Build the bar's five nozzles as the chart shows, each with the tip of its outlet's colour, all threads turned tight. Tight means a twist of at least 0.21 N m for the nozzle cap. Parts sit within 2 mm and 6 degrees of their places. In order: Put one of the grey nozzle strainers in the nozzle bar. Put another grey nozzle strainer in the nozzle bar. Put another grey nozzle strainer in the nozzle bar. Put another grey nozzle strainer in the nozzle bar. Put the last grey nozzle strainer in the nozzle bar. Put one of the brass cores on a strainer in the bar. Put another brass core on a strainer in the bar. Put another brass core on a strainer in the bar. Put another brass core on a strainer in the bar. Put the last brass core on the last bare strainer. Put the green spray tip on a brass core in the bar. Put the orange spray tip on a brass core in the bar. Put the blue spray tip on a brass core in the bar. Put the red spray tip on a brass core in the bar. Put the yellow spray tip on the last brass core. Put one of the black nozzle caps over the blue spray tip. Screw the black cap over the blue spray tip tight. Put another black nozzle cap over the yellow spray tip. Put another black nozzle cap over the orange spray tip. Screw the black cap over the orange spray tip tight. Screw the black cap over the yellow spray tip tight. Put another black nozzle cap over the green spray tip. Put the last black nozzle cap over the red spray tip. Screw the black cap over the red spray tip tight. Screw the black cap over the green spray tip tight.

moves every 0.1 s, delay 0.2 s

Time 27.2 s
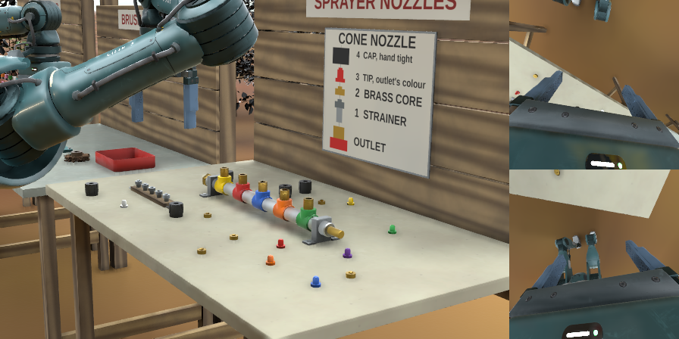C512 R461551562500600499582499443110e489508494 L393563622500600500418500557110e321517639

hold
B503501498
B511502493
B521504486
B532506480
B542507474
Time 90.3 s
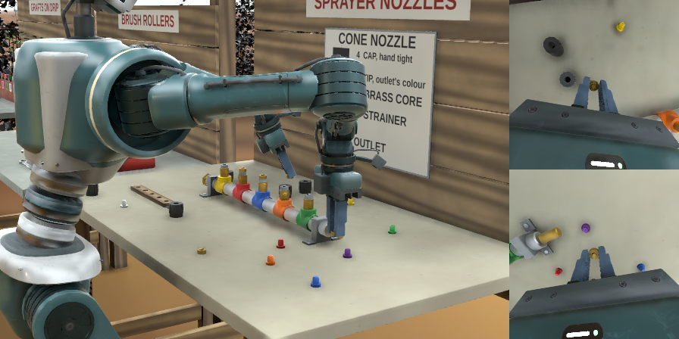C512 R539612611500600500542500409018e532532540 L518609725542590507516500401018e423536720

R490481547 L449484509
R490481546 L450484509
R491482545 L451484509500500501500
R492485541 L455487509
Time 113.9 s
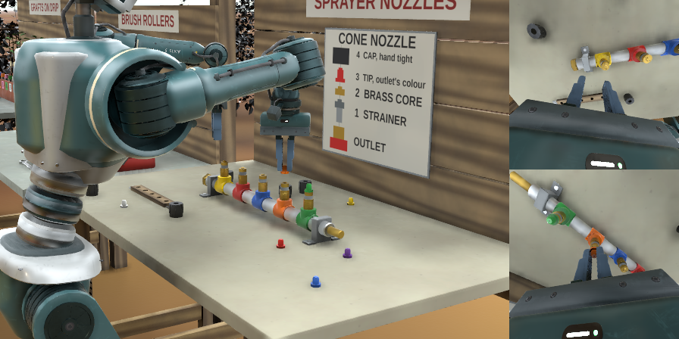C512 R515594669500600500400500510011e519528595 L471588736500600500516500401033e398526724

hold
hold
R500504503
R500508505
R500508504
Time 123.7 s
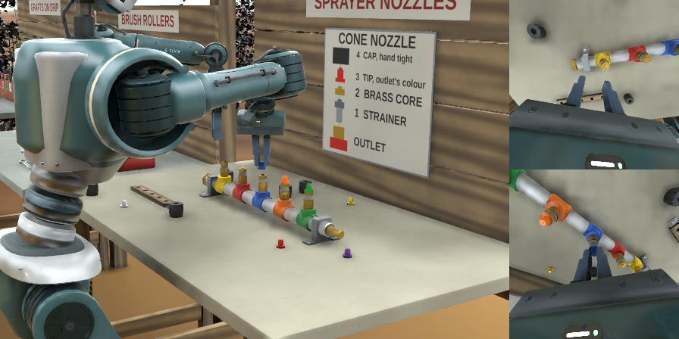C512 R502595689502598517400500510011e512533605 L471588736500600500516500401033e398526724

R502506507
R501506505
R501506502
R500505501
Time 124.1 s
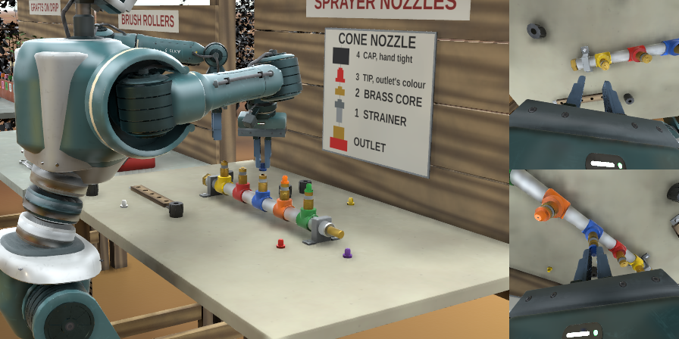C512 R503597691502598517400500510011e510535607 L471588736500600500516500401033e398526724

R500505500
R500505500
R500504500
hold
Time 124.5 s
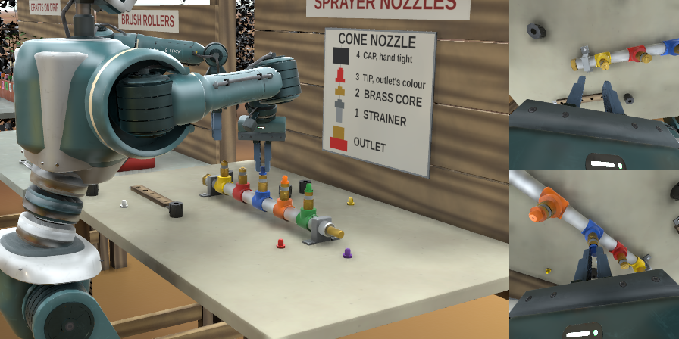C512 R503599692502598517400500510011e509536608 L471588736500600500516500401033e398526724

R500501500
hold
R500501500500499500517 L500500500500500500495
hold
R500500500
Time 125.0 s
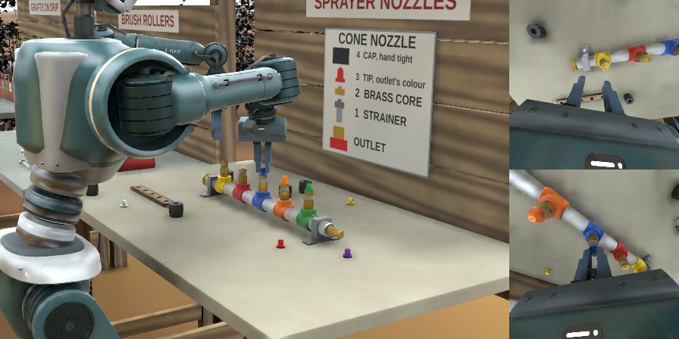C512 R503600692502598517400500510011e509537608 L471588736500600500516500401033e398526724

hold
R500498500
R500492500
R501484498 L501501499
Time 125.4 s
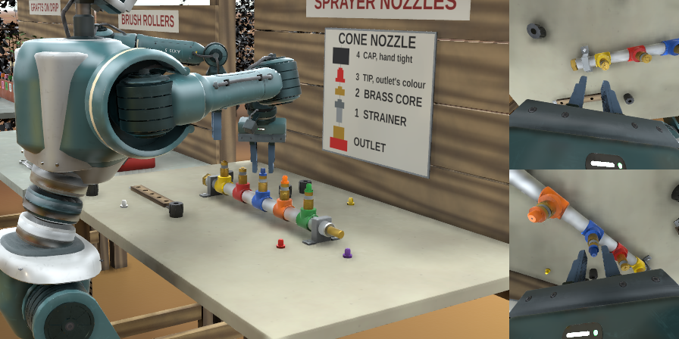C512 R503600692502598517400500509028e509537608 L471588736500600500516500401028e398526724

R503475489500498501500 L503503491
R506471478499496501500 L507505480
R510480465498493500500 L511507469
R513493454498491500500 L514509462
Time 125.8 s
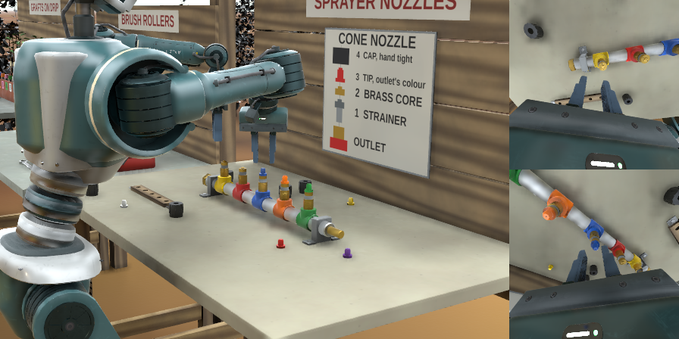C512 R503592688501598517400500507028e511533606 L472589734500600500516500401028e398526724

R515499449498490500500 L516512456e521495496
R515500448497490500500 L518513451
R514501448497490500500 L518513450
R514501448497490500500e516495453 L518513450
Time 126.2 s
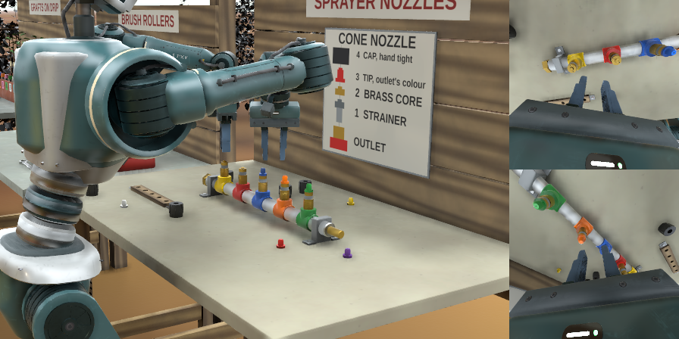C512 R510588669499599515400500494028e523529590 L479593717500600500516500401028e404525723

R515501448497490500500 L517513449
R515500448497490500500 L517512449
R515500448497489500500 L518513449
R515500448497489499500 L519513449
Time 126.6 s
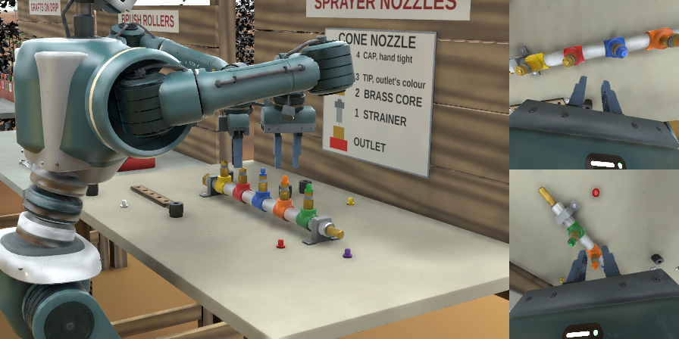C512 R516588646498599511402500479028e530527570 L487599695500600500516500401028e417524720

R515500448497490499500 L518513450
R515500449497491499500 L517513450e537502476
R514500449497490499500 L517513449
R514501448497490499500e490501452 L518513449
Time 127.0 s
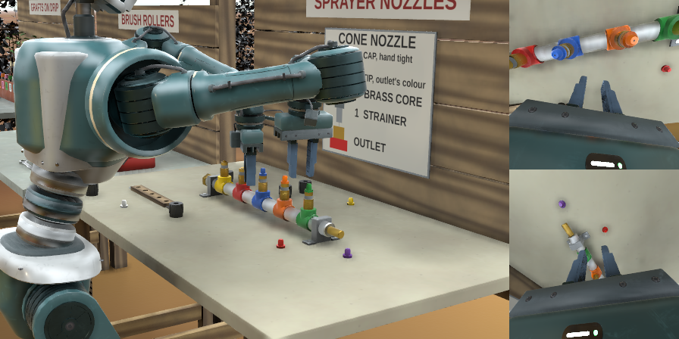C512 R523588624497600507407500464028e533528548 L495604673500600500516500401028e434526713

R515501448497490499500 L517513449
R515499449498490499500 L517512450
R515500450498490499500 L517512451
R514500453497491499500 L516512453
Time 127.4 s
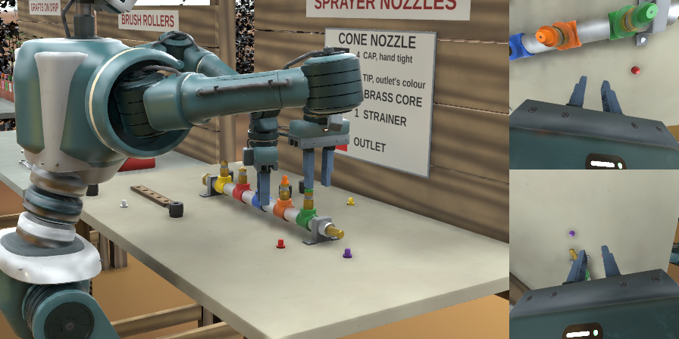C512 R530588602498600504413500450028e529529527 L503610652500600501516501401028e450528700

R511500462497493499500 L514512460499500500500
R508500470498494499500 L511512469
R507500477499495500500 L507513482
R506500481499497500500 L503512492
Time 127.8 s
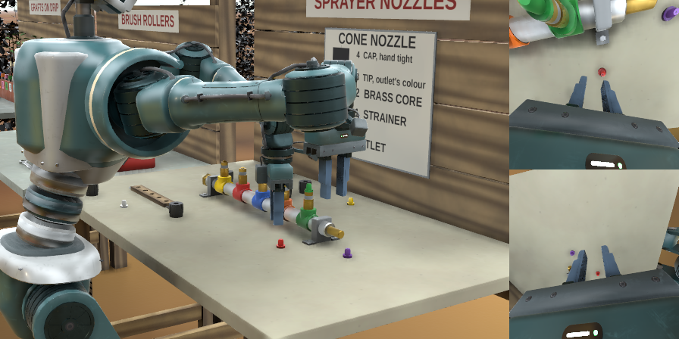C512 R536588584499600501420500440028e522533511 L511615633500600500516500401028e462534685

R503500490 L501507499
R501500497
hold
R500500500500500500500
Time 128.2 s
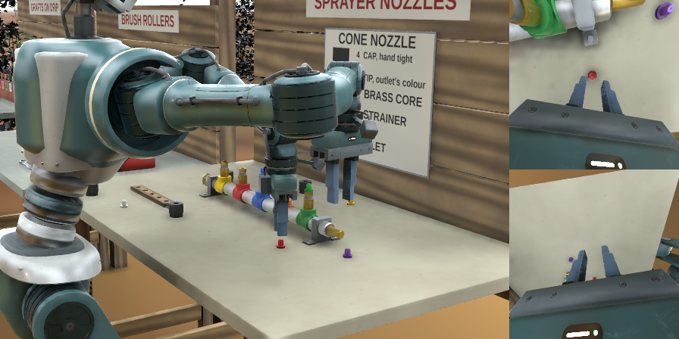C512 R538588577500600500423500437028e518535505 L512619630500600500516500401028e465537680

L500501500
L500505502
L499510503
L500513503
L500513501
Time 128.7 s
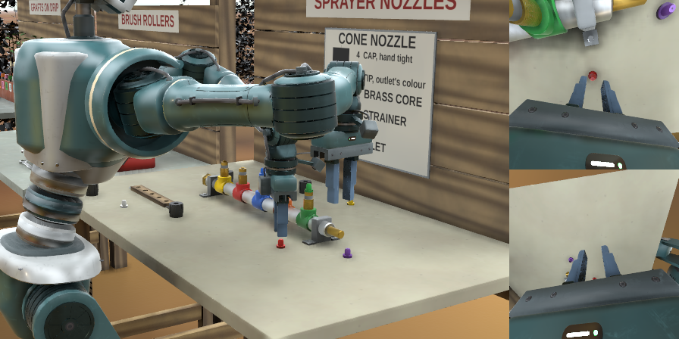C512 R538588577500600500423500437028e518535505 L512620630500600500516500401028e464538680

L500509500
L500505500
hold
L500501500
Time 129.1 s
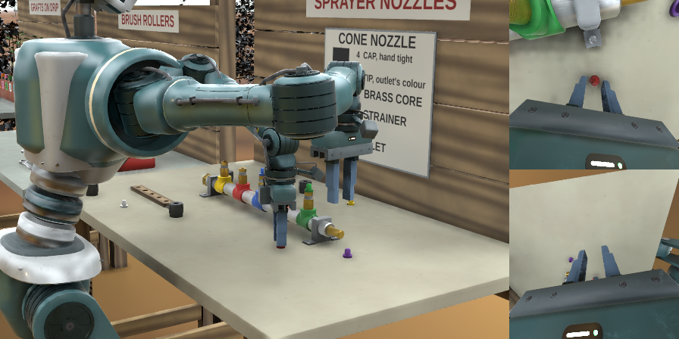C512 R538588577500600500423500437028e518535505 L512625631500600500516500401028e465541680

hold
hold
L500500500500500500472
hold
hold
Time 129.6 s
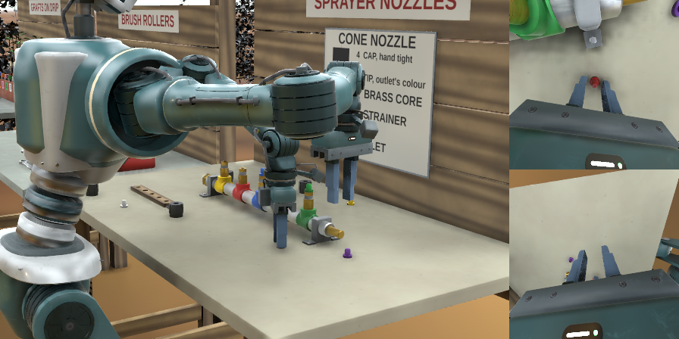C512 R538588577500600500423500437028e518535505 L512626631500600500516500401028e465541680

hold
hold
hold
hold
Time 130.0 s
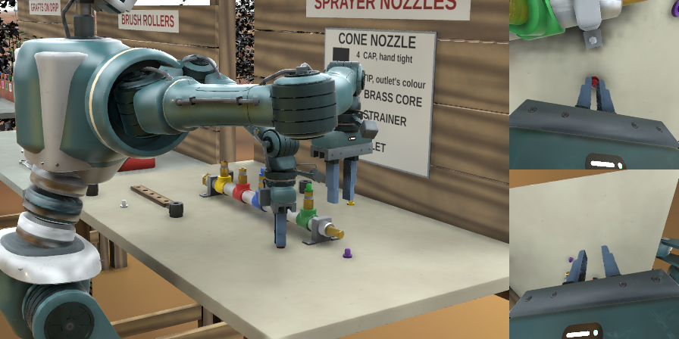C512 R538588577500600500423500437028e518535505 L512626631500600500516500401011e465541680

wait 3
L500498500
L500492500
L500483501
L498473507
L496465514
L493467527e485476524
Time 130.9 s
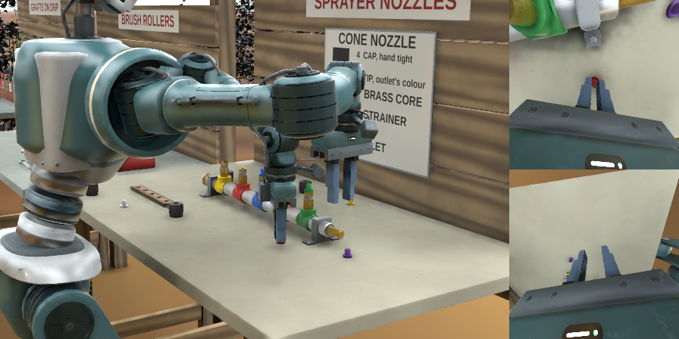C512 R538588577500600500423500437028e518535505 L512622631500600500516500401011e464539681

L490473539e479479531
L487480547e475484534
L487484549
L487486550
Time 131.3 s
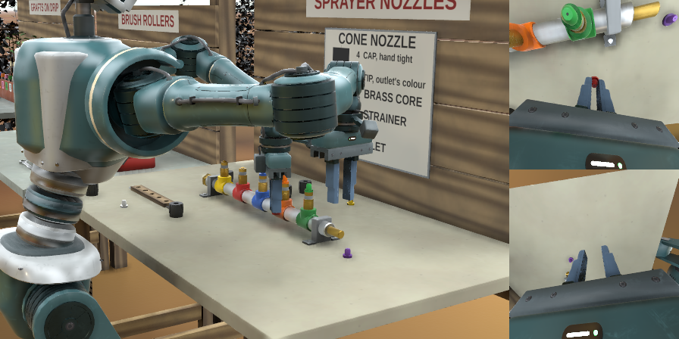C512 R538588577500600500423500437028e518535505 L509609642500600500516500401011e458530691

L486486550501500500500
L486485550
L487485550
L487485550
